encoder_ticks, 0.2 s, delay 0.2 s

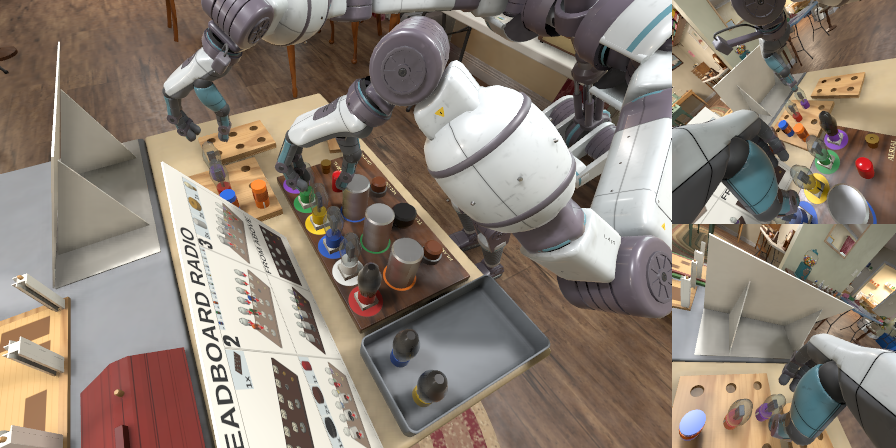R joints 125 14 -76 65 47 -93 73, 986 -16 155, -1 0 -100, 88 -47 -1, 47, tips 22 24 153, 30 91 154, 6 91 154. L joints 97 42 -36 104 63 -91 14, 803 204 165, 0 1 -100, -88 48 1, 47, tips 22 -24 153, 30 -92 154, 6 -92 154. Torso joints 282. Camera 921 612 562, -21 -59 -78, -95 33 1
3469,2204,1186,2786,2586,990,2881,47,22,24,153,30,91,154,6,91,154,3153,2523,1639,3229,2763,1012,2207,47,22,-24,153,30,-92,154,6,-92,154,282

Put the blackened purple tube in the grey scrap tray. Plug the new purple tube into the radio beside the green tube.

3466,2198,1183,2760,2570,984,2903,47,22,24,153,30,91,154,6,91,154,3186,2424,1588,3216,2694,996,2279,47,22,-24,153,30,-92,154,6,-92,154,282
